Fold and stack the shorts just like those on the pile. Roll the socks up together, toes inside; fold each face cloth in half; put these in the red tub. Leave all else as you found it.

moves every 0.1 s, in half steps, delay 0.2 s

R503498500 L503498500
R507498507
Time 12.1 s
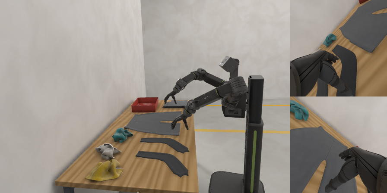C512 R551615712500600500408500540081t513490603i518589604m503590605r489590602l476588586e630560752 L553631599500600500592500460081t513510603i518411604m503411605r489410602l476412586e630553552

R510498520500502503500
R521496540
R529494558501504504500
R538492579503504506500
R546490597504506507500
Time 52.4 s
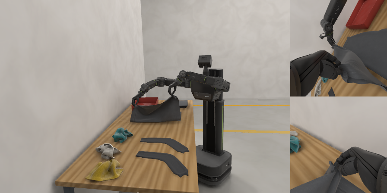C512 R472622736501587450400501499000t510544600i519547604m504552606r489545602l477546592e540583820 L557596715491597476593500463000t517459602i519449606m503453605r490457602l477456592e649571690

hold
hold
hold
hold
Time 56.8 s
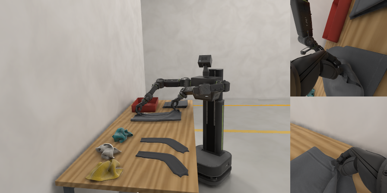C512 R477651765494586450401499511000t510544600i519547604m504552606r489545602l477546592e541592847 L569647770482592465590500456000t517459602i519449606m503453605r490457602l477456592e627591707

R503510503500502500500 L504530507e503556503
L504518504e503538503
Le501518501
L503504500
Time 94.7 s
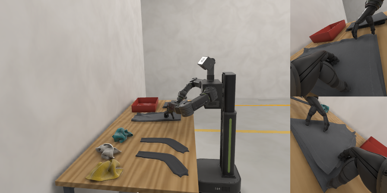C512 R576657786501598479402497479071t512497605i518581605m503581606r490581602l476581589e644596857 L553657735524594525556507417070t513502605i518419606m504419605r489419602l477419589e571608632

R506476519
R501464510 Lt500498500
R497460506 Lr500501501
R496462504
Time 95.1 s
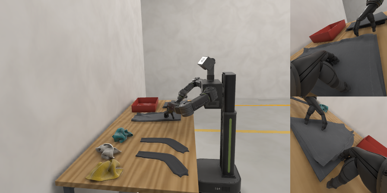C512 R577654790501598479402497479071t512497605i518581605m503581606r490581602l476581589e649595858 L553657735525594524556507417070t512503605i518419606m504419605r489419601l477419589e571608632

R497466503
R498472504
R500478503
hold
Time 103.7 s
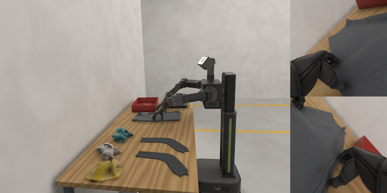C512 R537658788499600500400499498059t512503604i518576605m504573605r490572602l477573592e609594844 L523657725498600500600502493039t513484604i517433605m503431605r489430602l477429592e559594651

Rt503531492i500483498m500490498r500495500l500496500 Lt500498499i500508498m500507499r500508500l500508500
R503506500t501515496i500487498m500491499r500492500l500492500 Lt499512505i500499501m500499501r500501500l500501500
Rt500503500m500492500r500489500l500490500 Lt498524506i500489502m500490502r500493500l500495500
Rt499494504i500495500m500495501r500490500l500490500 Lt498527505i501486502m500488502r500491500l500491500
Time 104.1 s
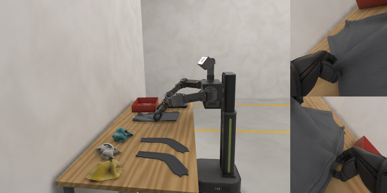C512 R536658788498600500400498497017t514534600i517564605m504563604r490568602l477569592e609594844 L523658725498600500600502493008t515464599i517444604m503442604r489438602l477437592e559594651

Rt499492504i500498501r500492500 Lt499525502i501484501m500488501l500494500
Rt499493503r500495500l500495500 Lt499521500i501487500m501491500l500496500
R503506500m500498500r500496500l500496500 Lt500516499i500490499
R503508500t499497501r500497500 Lt500512499m501496500
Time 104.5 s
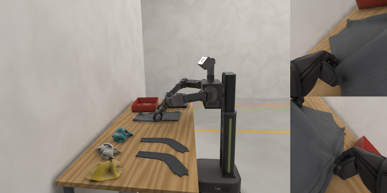C512 R537658788498600500400498497015t514530603i517559605m504557605r490556602l476558592e609594845 L523657725498600500600502493045t512488604i518431606m503430605r489430602l477428592e559594651

Rt500497500i500499500m500500501r500499500l500499500 Lt501500500i500499500m500499500r500503500l500504500
R503506500t500492501i500503500m500505501r500506501l500506501 Lt501482500i500509500m500504500
Rt500486501i500508501m500511501r500513500l500511500 Lt502466495i499517499m500509499
Rt500485501i500509501m500512500r500511500l500511500 Lt504456488i499523497m500512498
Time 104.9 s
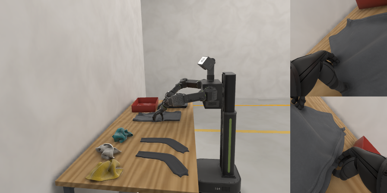C512 R537658788497600500400497497019t513526604i517559605m504556605r490553602l476555592e609594845 L523658725498600500600502493059t512498604i518425605m504427605r489431602l477430592e559594651

Rt499486500i500509500m500510499r500510499l501510499 Lt504464488i499521496m500512498r500504500l500503500
Rt499489500i500508500m500507500 Lt502484495i500514497m500510499r500509500l500509500
Rt499491500i501508500m500502500 Lt499502503i500508499m500507500r500512500l500511500
Rm500499500l500501500 Lt499508505i500505500m500504501r500510500l500509500
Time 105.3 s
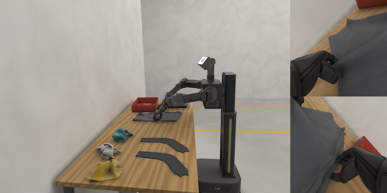C512 R537658788498600500400498497042t513513604i517565605m504568605r490566602l477568592e609594845 L523658725498600500600502493006t515460596i517442604m504439603r489434602l477433592e559594651

Rt500501500i500501500m499500500r500497500l500497500 L501506499t499508504i500503500m500501501r500505500l500504500
Rt501514499i500493500m500498500r500495500l500495500 Lt499512504i501498501m500497501r500497500l499497500
Rt502529494i499485498m500494499 Lt499517503i501492501m499493501r500491500l500491500
Rt504541487i499478496m500490498 Lt499518502i501490501m499491501r500490500l500490500
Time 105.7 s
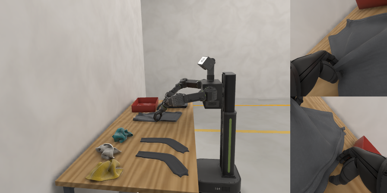C512 R537658788498600500400498497048t512509604i518570605m503569605r490567602l477569592e609594845 L523658725498600500600502493012t514468602i517445604m504443604r489445603l477443592e559594651

Ri499480496m500490498r500496500l500496500 Lt499518501i500489501m499492501
Rt501511496i500489498m500493499r500493500l500493500 Lt499516501i500491501m500493501
Rt499495504i500496500m500496500r500492500l500492500 Lt500513501i500492501
R501506499t499491505i500498500m500499501r500493500l500493500 Lt500510501
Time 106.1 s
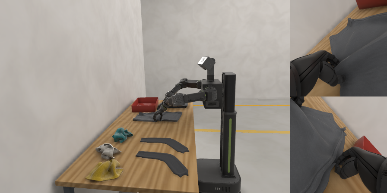C512 R537658788498600500400498497001t515543596i517554603m503559603r490562602l477564592e609594845 L523658725498600500600502493034t512483604i518437605m503435605r489435603l477433592e559594651

Rt498490505i500499500r500495500l500495500 L501506499
Rt499492504i500500501m500500501
R503506500t499493503i500501502m500500501r500498500l500498500 Lt501494500i500502500m500501500r500504500l500504500
Rt500495502i500502502 Lt502481498i500509499m500504499
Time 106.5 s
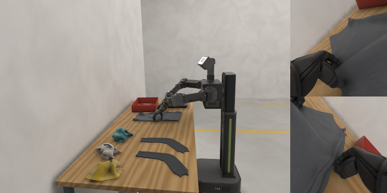C512 R536658788498600500400498497008t513535601i517552603m503557604r490554602l477555592e609594844 L523657725498600500600502493046t512491605i518433605m503432605r489434603l477432592e559594651

Rr500498500l500498500 Lt503468492i500516497m500508498
Rt500488501i501509501m500503500r500508500l500508500 Lt504464488i500519496m500510498r500502499l500502500
R500500500500500500500t500483501i501517501m500508500r500510500l499513500 L500500500t502479493i500513497m500508499r500505499l500505500
Rt500483501i501519501r500510500 Lt501492497i499509498m500507499r500507500l500507500
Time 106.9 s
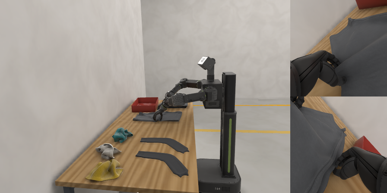C512 R537658788497600500400497497013t513529604i517552604m503557605r490552602l477554592e609594845 L523658725498600500600502493019t514471602i518442604m504438604r489438603l477436592e559594651

Rt500485500i501518500r500508500l500508500 Lt500495499i499510498m500506500r500507500l500507500
Rt500490500i501512500l501503500 Lt501493498i499511498m500506500r500506500l500506500
Rt499492500 Lt501492497r500504500
Ri500503500 Lt501491497i500511497m500505499r500504500l500503500
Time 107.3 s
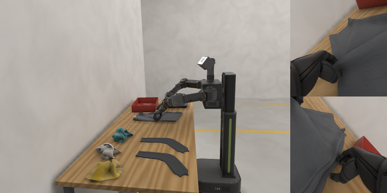C512 R536658788497600500400497497042t513513604i518570605m503565605r489564602l476567592e609594845 L523657725498600500600502493006t514463599i517446604m503444604r489445602l477443592e559594651

Rt499497500i499500500 Lt500496499i500508498m500504499l500503500
Rt500499500i499498500 Lt500499501i500506499m500503500r500503500
Rt500501500i499496500 Lt500502502i500505499m500502500l500502500
Rt500502500i500495500 Lt500503502i500504499m500501500r500502500l500502500
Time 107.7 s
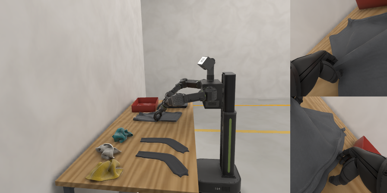C512 R536658788498600500400498497049t512508604i518573605m503565605r489566602l477568592e609594845 L523657725498600500600502493006t514465601i517446605m503446605r489449602l477448592e559594651

Rt500503500i500495500 Lt499502501i500503500m500501500r500503500
Rt500504500i500495500 Lt499501501l500502500
Rt500504500i500495500 Lt499502501i500502500
Rt500504500
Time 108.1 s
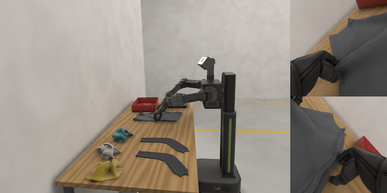C512 R536658788498600500400498497045t513509604i518568605m503565605r489566602l477568592e609594845 L523657725498600500600502493010t513469603i517448605m503447605r489451603l477450592e559594651

Rt500504500i500497500 Lm500501500r500502499l499501500
Rt500504500
R501500499t500503500m500501500r500501500 Lt500501500
R501498499 Li500501500
R501494499t500501500i500501500m500502500r500502500l500501500
R501488499t500499500m500501500r500501500
R501482499t500497500i500503500m500502500r500502500l500502500
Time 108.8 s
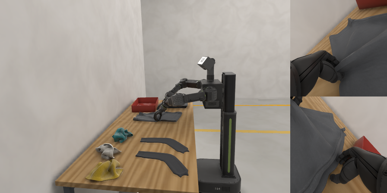C512 R536658788498600500400498497039t513514604i518565605m503566605r489566602l477568592e609594845 L522657725498600500600502493011t513471604i517448605m503447605r489453602l476451592e559594651

R501478499500502500500l500502500
R501476499501504499500t500494500i500505500m500504500r500504500l500505500
R503476497501506499500m500504500r500504500
R503480492501508499500t500495500i500505500m500504500r500504500l500504500 Lt500501500
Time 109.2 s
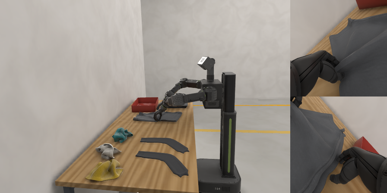C512 R536655788498600500400498498044t513512604i518567605m503568605r489568602l477570592e609593845 L523657725498600500600502493011t513472604i517448605m503447605r489453602l476451592e559594651

R504486483500510500500t500496500i500504500m500504500r500504500l500503499
R502492479500510500500t500496500i500504500m500504500r500504500l500503499
R504496475500510500500t500496500i500504500m500504500r500504500l500502499
R504498475500510500500t500496500i500504500m500504500r500504500l500504499
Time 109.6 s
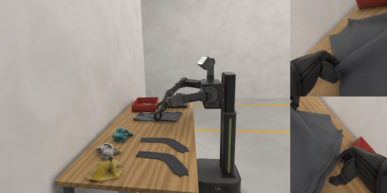C512 R537653787498600500400498502055t512506604i518573605m503573605r489573602l477575592e608592844 L523657725498600500600502493012t513472604i517448605m503447605r489453602l476451592e559594651

R504498475500510500500t500496500i500504500m500504500r500504500l500505498
R505500476500508500500t500496500i500504500m500504500r500504500l500506498
R505504479t500496500
R505508485i500502500m500503500r500502500
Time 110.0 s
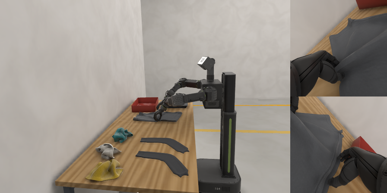C512 R537652783498600500400498508064t512501604i518578605m503578605r489578602l477578590e605592841 L522657725498600500600502493012t513472604i517448605m503447605r489453602l476451592e559594651

R505508490
R503506494i500501500r500501500
hold
hold
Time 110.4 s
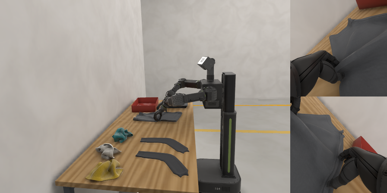C512 R537654781498600500400498509070t512498604i518580605m503581605r489581602l477580590e603593840 L522657725498600500600502493012t513472604i517448605m503447605r489453602l476451592e559594651

R501500499
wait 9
R503504497
R502510496
R502514493
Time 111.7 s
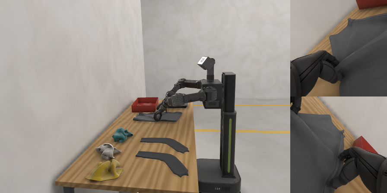C512 R537654781498600500400498509070t512498604i518581605m503581605r489581602l477580590e603594840 L522657725498600500600502493012t513472604i517448605m503447605r489453602l476451592e559594651

R500516492
Re493500495
hold
hold
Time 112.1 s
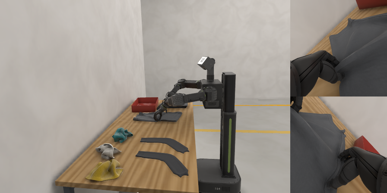C512 R537656779498600500400498509071t512497604i518581605m503581605r489581602l477580590e602595839 L523657725498600500600502493012t513472604i517448605m503447605r489453602l476451592e559594651

hold
Rt501501500
hold
Lt500497500i500502500m500501500
R500502500 L503504500t501486495i500508497m500505498
R500504500 Lt503473488i500515494m500508497
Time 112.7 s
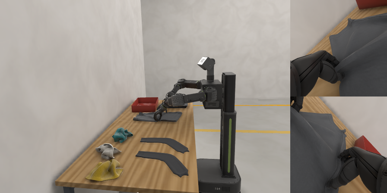C512 R537656779498600500400498509071t513498604i518581605m503581605r489581602l477580590e602594839 L523657725498600500600502493011t513472604i517448605m503447605r489453602l476451592e559594651

Lt505466481i499520491m501511496l500501500
R501504499 L501506499
Rt500501501 Lr500501500
R500504500 Lt504469481i495520491m500511496r500502500l500502500
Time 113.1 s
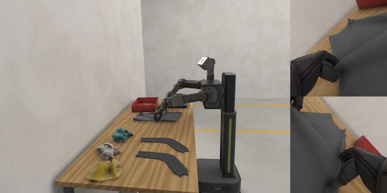C512 R537657779498600500400498509071t513497604i518581605m503581605r489581602l477580590e602594839 L523657725498600500600502493004t514466603i521450605m504449605r489453602l477452592e559594651

R501504501 Lr500503500
R501504501 Li494521491m499511495
R501504501 Lt504468480m500512495l500501500
Rt500501500i499500500 Lr501502500l500501500
R500506500 Lt504467480i495521490r501502500
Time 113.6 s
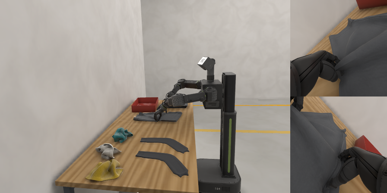C512 R537657779498600500400498509071t513498605i518581605m503581605r489581602l477580590e602595839 L523657725498600500600502493004t514466603i521450605m503450605r489455603l477454592e559594651

Ri500498500m500497500r500498500l500499500 Ll500501500
Rt500506501i500495501r500494500l500496501
Rt500524501i500487501m500493500 L501506499i497522490r500502499
Rt502539496i500479500m500490500r500495500l499498501
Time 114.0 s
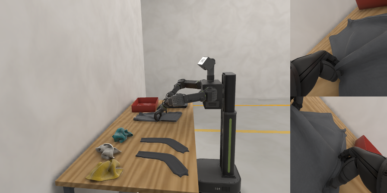C512 R537657779499600500400499509070t513497605i518580605m503579605r489579602l477578591e602595839 L523657725498600500600502492004t513466603i519450606m504450605r490455603l477455592e559594651

Rt502542494i500479499m500490500
Rt503535490i500482497m501490499r500496500l499498500 Ll500501500
Rt502523489i500482495m501486498r500494500l500497500
R503504500t500504497i500491498m500492499r500496500l500498500
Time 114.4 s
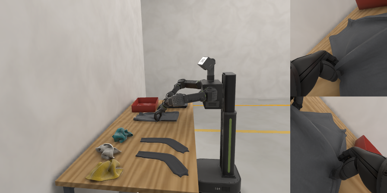C512 R537657779498600500400498509017t515535601i518561605m503568605r489574602l477574592e602595839 L523657725498600500600502492003t513466603i519450606m504450605r489456603l477455592e559594651

Rt498481505i500505501m500503501r501500500l500501500
Rt498467506i500515501m500512501r500504500l500503500
Rt498467505i500516501m500512501
Rt499471501i500516500m500507500l500502500
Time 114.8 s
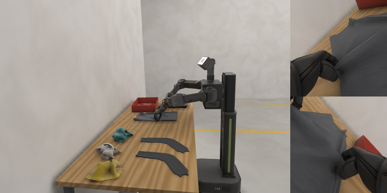C512 R537658779498600500400498509025t514526603i518561605m504566605r490571602l477574592e602595839 L523657725498600500600502492003t513466603i519450606m504450605r489456603l477456592e559594651

Rt499478499i500511499
Rt500483498
Rt500498500i500499500m500498500r500498500l500498500
Rt501517501i500491501m500496500r500495500l500496500 L501504499
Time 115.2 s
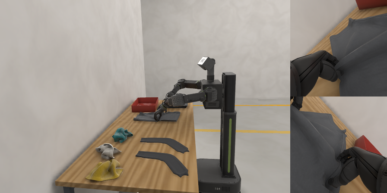C512 R537658779498600500400498509064t512498604i518577605m504573605r489574602l477574592e602595839 L523657725498600500600502492003t513466603i519450606m504450605r489456603l477456592e559594651

Rt502535498i499482500m500492499l500496500
R501506499t504546491i499477498m500490498l500499499 L501506499
Rt504540488i499479496m500489498r500495500l499498498 Li497523489
R500506500t502525490i500482495m500487498r500490500l499494498
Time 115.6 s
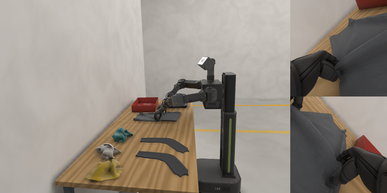C512 R537657779499600500400499509029t513523603i517562605m504566604r489569602l478567594e602595839 L523657725498600500600502492003t513466603i519450606m504450605r489456603l477456592e559594651

Rt500504499i500489498m500490500r500486500l499488498
R503504500t499494503i500493499m500494500r500488500
Rt498493504i500495500m500495501r500491500l500492500
R503506500t498493503r500494500l500495500
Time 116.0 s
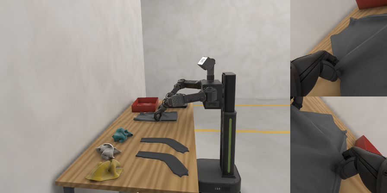C512 R537658779498600500400498509007t515536600i517555604m504557604r489556602l476557592e602595839 L523657725498600500600502493003t514466603i520450606m505450605r489456603l477456592e559594651

Rt498494502i500498500
Rr500497500l500497500
Rt499495501i500499500m500499500
Rt499493502i500502501m500502501r500503500l500503500
Rt499488502i501508501m500508500r500509500l500510501
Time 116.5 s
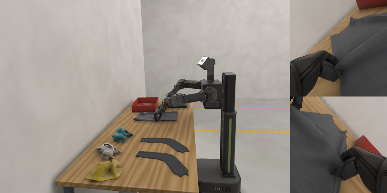C512 R537658779498600500400498509013t513529602i517554604m503554605r489550602l476551592e602595839 L523657725498600500600502493003t514466603i520450606m505450605r489456603l477456592e559594651

Rt499485502i501511501m500511500r500514500l500514500
R503508500t500485502i501511501m500510500r500510500l500512500
Rt500486501i500510500r500508500l501508499
R503508500t500487501i500508500m500502500
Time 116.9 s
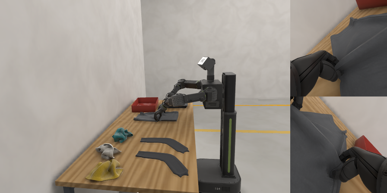C512 R537657779498600500400498509030t513520604i518561605m503564605r489562602l476564592e602595839 L523657725498600500600502493003t514466603i520450606m505450605r489456603l477456592e559594651

R503506500t500488500i500507500
Rt500489500
hold
Rt501499501i500499500m500497500r500498500l500497500
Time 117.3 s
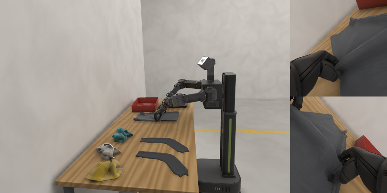C512 R537657779498600500400498509042t512512604i518568605m503566605r489566602l477568592e602595839 L523657725498600500600502493003t514466603i520450606m505450605r489456603l477456592e559594651

Rt501508500i500497500m500498500r500496500l500495500
Rt502524496i500488499m500494499
Rt504537489i499481497m500492498
Rt504538485i499479495m500489497r500497500l500497500 L501508499
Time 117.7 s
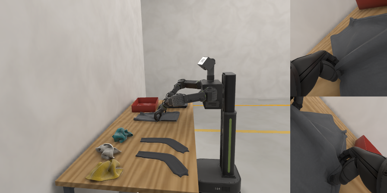C512 R537657779499600500400498509036t512516604i518565605m503564605r489563602l477564592e602595839 L523657725498600500600502493003t514466603i520450606m505450605r489456603l477456592e559594651

Rt503525489i499484495m500489497r500493500l500494500
Rt501508498i500489498m500493499r500492500l500493500 L501506499
R501506501t500501501i500493499m500495500r500493500l500493500
Rt499497502i501495499r500495500l500495500
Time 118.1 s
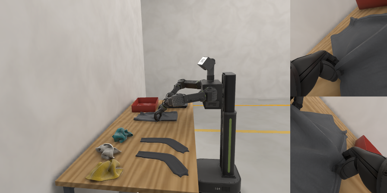C512 R537658779498600500400498509005t515539599i517555604m503556604r489556603l477558592e602595839 L523657725498600500600502493003t514466603i520450606m505450605r489456603l477456592e559594650

Rt498496502i500496500m500496500r500496500l500496500
Rt498496502i500497500m500497500
Rt499495502i500499500m500499500r500500499l500501500
Rt499491502i500502500m500502500r500505500l500505500
Rt499488503i500504501m500504501r500507500l500507500
Rt499488502i500504501m500504500r500506500l500506500
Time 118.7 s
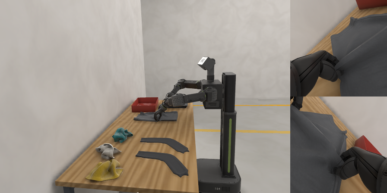C512 R537658779498600500400498509009t514532602i517554604m503554605r489551602l477553592e602595839 L523657725498600500600502493003t514466603i520450606m505450605r489456603l477456592e559594651

Rt499489502i500505501
R503508500t499494502i500501501m500499500r500499500l500499500
Rt500498501i500501500m501500500r500497500
R503506500t500508499i500496500m501498500r500495500l500494500
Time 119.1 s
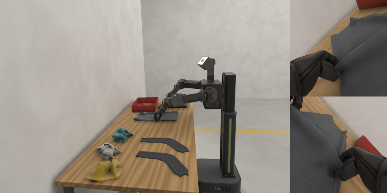C512 R537658779498600500400498509020t513525603i517556605m503558605r489558602l477560592e602595839 L523657725498600500600502493003t514466603i520450606m505450605r489456603l477456592e559594651

Rt501517495i500492498m500495499r500495500
Rt502523491i500488496m500493498
Rt504529484i500483493m500490496r500497500l500497500
Rt503525486i499483494
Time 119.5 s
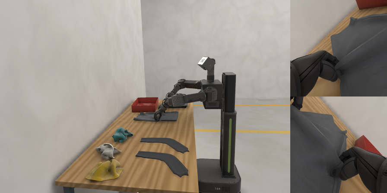C512 R537658779498600500400498509009t513532602i517554605m503555605r489553602l477555592e602595839 L523657725498600500600502493003t514466603i520450606m505450605r489456603l477456592e559594651

Rt503525486i499483494m500491497
R503506500t503525485r500498500l500499500
Rt504526484i500481493m501490497l500498500
Rm501489496r500497500l500497500
Ri499480492
